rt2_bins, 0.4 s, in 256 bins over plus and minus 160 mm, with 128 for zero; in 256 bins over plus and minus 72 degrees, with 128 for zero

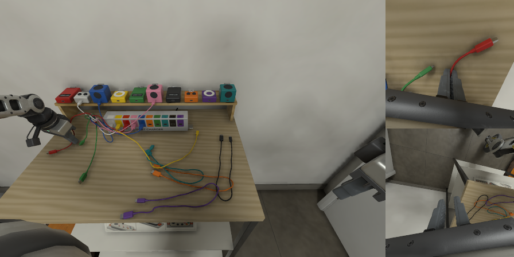R 392 -167 194, 11 14 -98, -78 63 0, 19. L 342 666 14, 25 3 -97, -13 99 0, 3. Base. Head 25 42. Camera 116 35 503, 67 31 -67, 42 -91 0

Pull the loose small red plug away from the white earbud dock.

0 128 128 128 128 128 128 211 122 123 129 128 128 118 255 128 128 128 128 128
